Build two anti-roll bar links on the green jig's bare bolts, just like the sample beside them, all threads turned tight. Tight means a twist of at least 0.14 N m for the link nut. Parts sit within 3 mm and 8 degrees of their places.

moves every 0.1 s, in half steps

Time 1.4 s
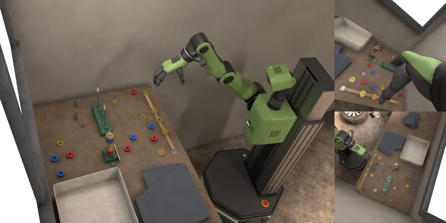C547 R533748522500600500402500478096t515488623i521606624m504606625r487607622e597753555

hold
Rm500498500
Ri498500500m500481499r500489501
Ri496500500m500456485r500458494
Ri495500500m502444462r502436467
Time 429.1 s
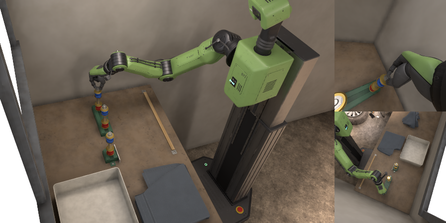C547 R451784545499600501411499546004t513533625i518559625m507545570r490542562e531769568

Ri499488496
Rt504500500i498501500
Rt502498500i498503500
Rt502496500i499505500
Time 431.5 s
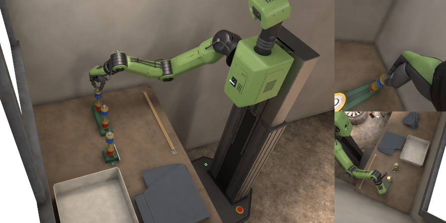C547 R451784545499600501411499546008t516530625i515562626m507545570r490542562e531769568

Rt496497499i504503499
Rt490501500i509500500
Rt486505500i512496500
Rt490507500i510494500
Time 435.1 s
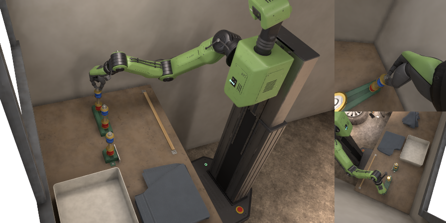C547 R451784545499600501411499546005t515533625i516559626m507545570r490542562e531769568

Rt503498500i499502500
Rt502496500i499505500
Rt500496500
R500500500t494498500i504503500
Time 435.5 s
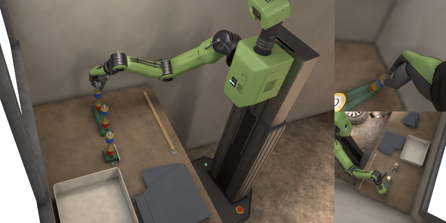C547 R451784545499600501411499546010t517529625i515564626m507545570r490542562e531769568

Rt489502500i510499500
Rt486505500i512495500
Rt491507499i509493499
Rt498509499i502492499
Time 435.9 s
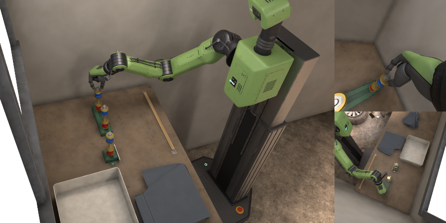C547 R451784545499600501411499546003t503534625i528559625m507545570r490542562e531769568

Rt506511498i496489497
Rt510512498i494487496
Rt510507499i495491497
Rt511507499
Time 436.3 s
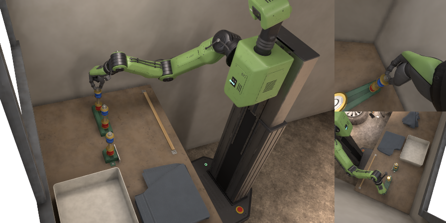C547 R451784545499600501411499546000t506537624i525556626m507545570r490542562e531769568

Ri496491496
Rt511508498i496491496
Rt511509497i495490496
Rt511510496
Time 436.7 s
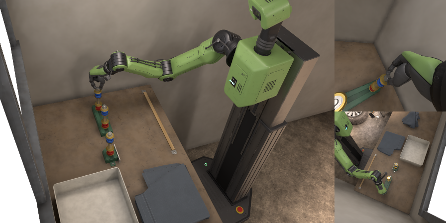C547 R451784545499600501411499546002t509534625i521558626m507545570r490542562e531769568

Ri496489496
Rt509513496
Rt508514496
Rt504499500i498502500
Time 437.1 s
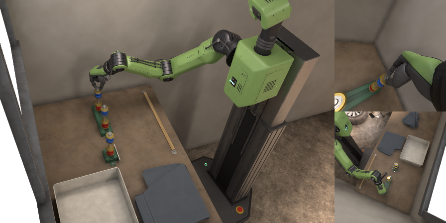C547 R451784545499600501411499546005t514533625i517559626m507545570r490542562e531769568

Rt504496500i498505500
hold
Rt497497499i502503499
Rt491500500i508500500
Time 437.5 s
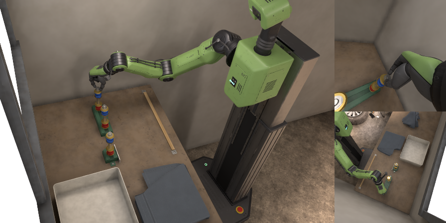C547 R451784545499600501411499546011t515529625i517563625m507545570r490542562e531769568

Rt487504500i512497500
Rt488506500i511495500
Rt495508499i505493499
Rt503511499i497490498
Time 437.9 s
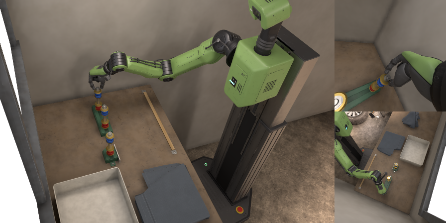C547 R451784545499600501411499546001t503535624i528558625m507545570r490542562e531769568

Rt509513498i494487496
Rt511508499i494490497
hold
Rt511507499
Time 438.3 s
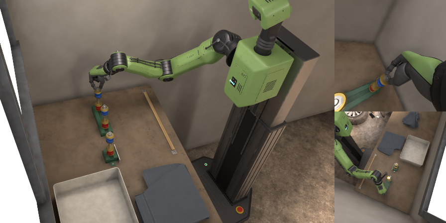C547 R451784545499600501411499546000t507536625i525557626m507545570r490542562e531769568

Rt510508498i496491496
Rt510509497i495490496
Rt510510496
Rt510512496i496489496
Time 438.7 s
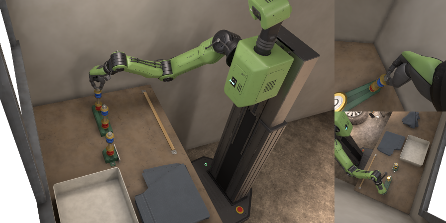C547 R451784545499600501411499546003t511533625i520559626m507545570r490542562e531769568

Rt509513496
Ri498488496
Rt504500500i498501500
Rt503497499i498503499
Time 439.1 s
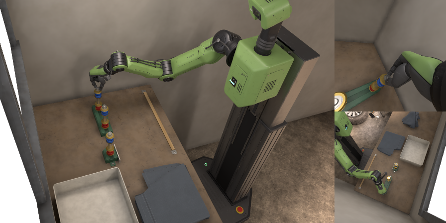C547 R451784545499600501411499546006t515532625i516560626m507545570r490542562e531769568

Rt502496499i499505499
Rt499497499i500504499
Rt494499500i506502500
Rt488502500i511498500
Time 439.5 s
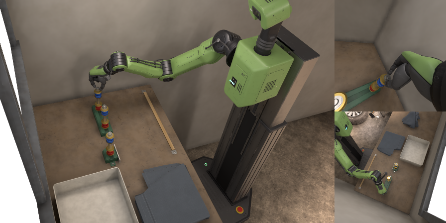C547 R451784545499600501411499546011t513529624i519564625m507545570r490542562e531769568

Rt487506500i512494500
Rt492507500i508493500
Rt500509500i500491499
Rt507512499i495488498
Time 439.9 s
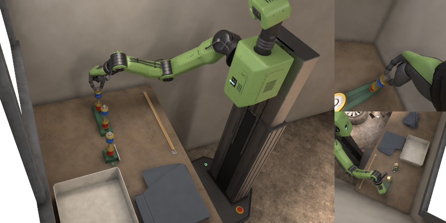C547 R451784545499600501411499546000t504537624i527556625m507545570r490542562e531769568

Rt510512498i494487496
Rt510507499i495491497
Rt511507498
Ri495491496
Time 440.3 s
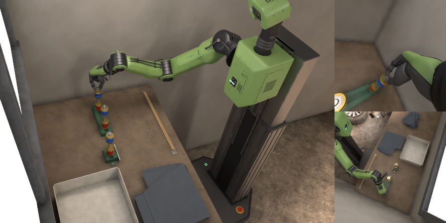C547 R450784545499600501411499546000t507536625i525557626m507545570r490542562e531769568

Rt511509497
Ri495490496
Rt510511496i495489495
Rt510512496
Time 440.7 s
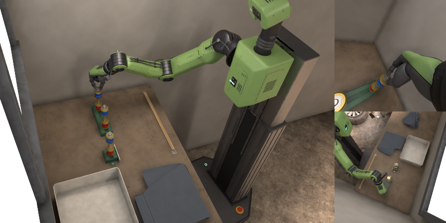C547 R451784545499600501411499546004t512533625i518559626m507545570r490542562e531769568

hold
Rt507514496i500488496
Rt503499500i499502500
Rt503496500i499505500
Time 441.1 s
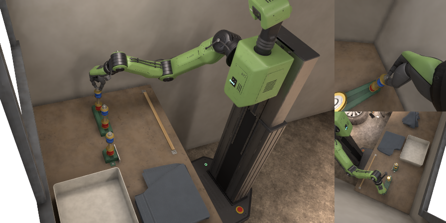C547 R451784545499600501411499546006t516532625i516560626m507545570r490542562e531769568

Rt501496500i499505500
R500500500t496498500i504503500
Rt490501500i509500500
Rt486505500i512496500
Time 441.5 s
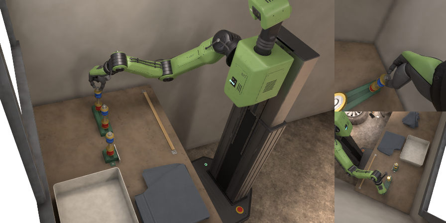C547 R451784545499600501411499546010t510529625i522564626m507545570r490542562e531769568

Rt489507499i509494499
Rt497508499i503492499
Rt505511499i497489498
Rt510512498i494487497
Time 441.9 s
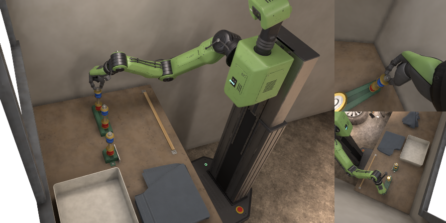C547 R451784545499600501411499546000t505538624i527556625m507545570r490542562e531769568

Rt511507499i495490497
hold
Ri496491496
Rt510508498i495491496
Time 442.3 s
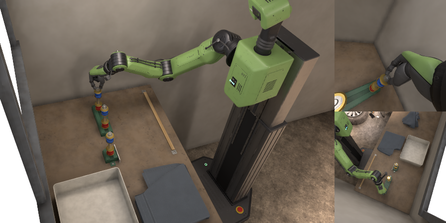C547 R451784545499600501411499546000t507536625i524557626m507545570r490542562e531769568

Rt511509497
Rt510510496i495490495
Rt510512496
Rt509513496i497488496
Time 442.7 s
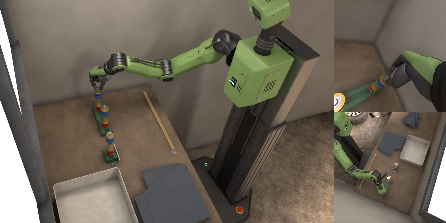C547 R451784545499600501411499546004t512533625i518559625m507545570r490542562e531769568

hold
Rt504500499i498501500
Rt503497500i499504500
Rt502496499i499505499
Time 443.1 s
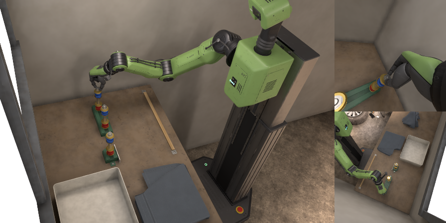C547 R451784545499600501411499546008t516531625i516562626m507545570r490542562e531769568

Rt498497500i501503500
R500500500t492499500i506501500
Rt487503500i511497500
Rt488506500i512494500
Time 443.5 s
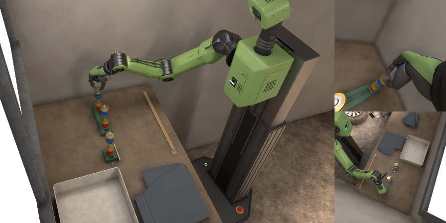C547 R451784545499600501411499546009t507530625i524563626m507545570r490542562e531769568

Rt494508499i507493499
Rt502510499i499491498
Rt508512499i494488497
Rt510512498i494488496
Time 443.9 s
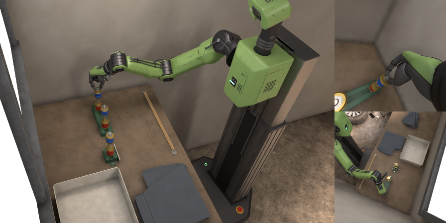C547 R450784545499600501411499546000t505538624i526556625m507545570r490542562e531769568

Rt511507499i496491497
Ri496491497
Rt511507498i495491496
Rt511508497
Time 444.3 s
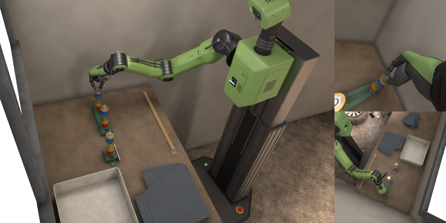C547 R451784545499600501411499546001t508535625i523558626m507545570r490542562e531769568

Rt510510496i495490495
Rt510511496
Rt510512496i497488496
hold
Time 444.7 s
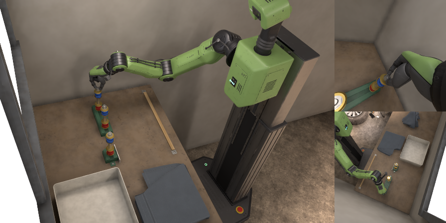C547 R451784545499600501411499546004t513533625i518559626m507545570r490542562e531769568

hold
Rt503498500i498503500
Rt502495500i498505500
Rt501496500i499505500
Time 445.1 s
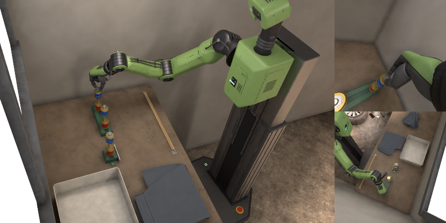C547 R451784545499600501411499546009t516530625i515562626m507545570r490542562e531769568

Rt495498500i505503500
Rt489502500i510499500
Rt486505500i512495500
Rt491507499i509493499
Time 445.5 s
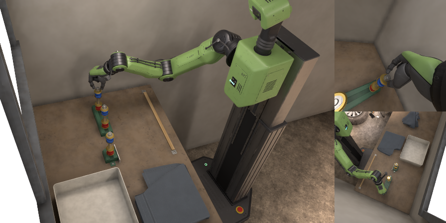C547 R451784545499600501411499546007t504531625i526561626m507545570r490542562e531769568

Rt499509499i502492498
Rt507512499i496489497
Rt510513498i494487496
Rt510507499i495491497
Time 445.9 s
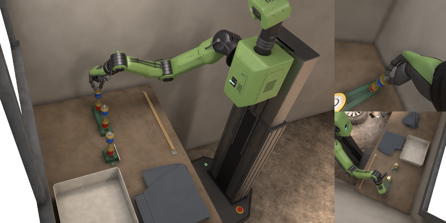C547 R451784545499600501411499546000t505538624i526555625m507545570r490542562e531769568

Rt510507499
R500502500t511507498i495491496
Ri495491496
Rt511509497i495490496
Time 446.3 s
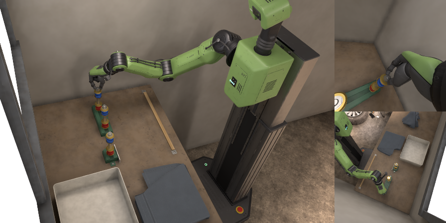C547 R450784545499600501411499546001t508535625i523558626m507545570r490542562e531769568

Rt511511496i496490496
Ri496489496
Rt509513496
Rt508514496
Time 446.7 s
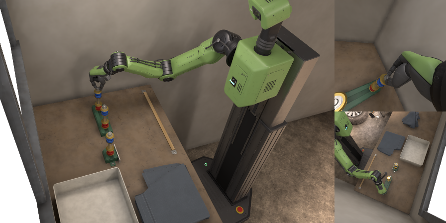C547 R451784545499600501411499546004t514533625i516559626m507545570r490542562e531769568

Rt503499500i498502500
Rt503496500i499505500
Ri499505500
Rt498497500i503503500
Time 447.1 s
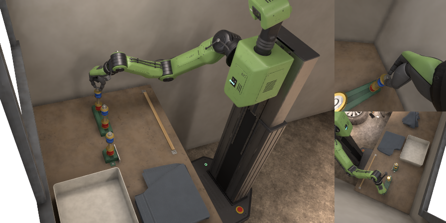C547 R451785545499600501411499546010t517529625i515563626m507545570r490542562e531769568

Rt491500500i508500500
Rt487504500i512496500
Rt487506500i511494500
Rt495508499i505493499
